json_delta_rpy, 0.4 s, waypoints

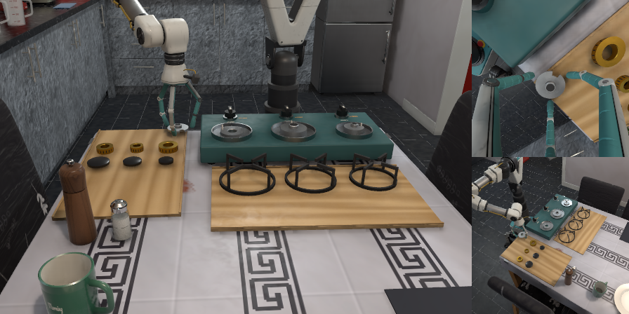R 251 -471 26, 0 0 -100, 10 -100 0, 79, tips 0 -46 200, 40 23 200, -40 23 200. Base. Camera 1538 -694 549, -86 28 -44, 30 95 1

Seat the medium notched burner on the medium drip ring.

{"arm": {"position": {"x": 0.4, "y": 0.5, "z": -1.6}, "rotation": {"roll": 0.0, "pitch": -0.1, "yaw": 0.0}, "grip": 0.40, "thumb": {"thumb_x": 0.0, "thumb_y": 5.0, "thumb_z": 0.0}, "index": {"index_x": -5.0, "index_y": -3.0, "index_z": 0.0}, "middle": {"middle_x": 4.0, "middle_y": -3.0, "middle_z": 0.0}}, "base": {"forward": 0.0, "left": -0.1, "turn_left": 0.0}}
